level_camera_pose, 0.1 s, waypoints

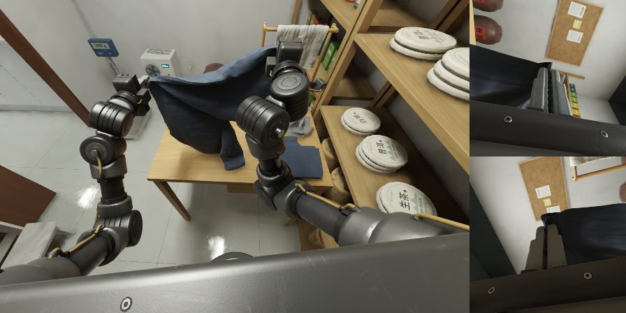R 127 207 508, 7 -4 100, 0 100 4, 2. L -293 316 534, 6 9 99, 0 -100 9, 3. Base. Head -6 54. Camera 1557, 0 81 58, 100 0 0
R532552377507496600500600504002 L427579383506509599500400509003 B500500500 E500500

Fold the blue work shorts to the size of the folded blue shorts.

R532552377507496600500600504001 L427579383507509599500400509000 B500500499 E500498
